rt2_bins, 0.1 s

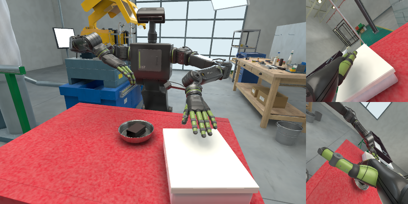R 492 -43 197, 1 10 -99, 9 99 10, 81, tips 123 19 42, 22 110 123, 4 119 124, -14 116 119, -37 122 87. L 678 305 83, 30 6 -95, -93 -19 -31, 28, tips 55 -104 75, 27 -143 97, 4 -151 105, -18 -142 101, -40 -122 85. Camera 1215 278 399, -91 -20 -36, -22 97 1

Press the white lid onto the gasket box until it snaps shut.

0 128 128 128 128 128 128 41 128 128 128 128 128 128 128 128 128 128 128 128 128 128 128 118 126 140 128 128 128 179 128 128 128 128 128 128 128 128 128 128 128 128 128 128 128
